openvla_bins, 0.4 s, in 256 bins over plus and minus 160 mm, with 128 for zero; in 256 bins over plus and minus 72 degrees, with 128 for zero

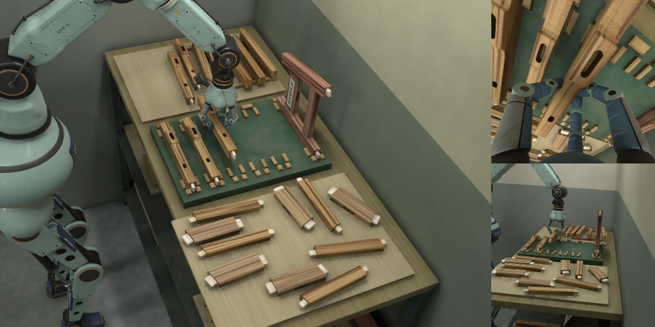R -78 -117 1796, -10 72 69, 92 -20 34, 17, tips 0 -25 146, 6 10 141, -5 10 141. Base. Camera 1315, 7 -69 -72

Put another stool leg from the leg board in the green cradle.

140 153 126 127 128 129 3 128 128 128 128 128 128 128 128 128 128 128 128
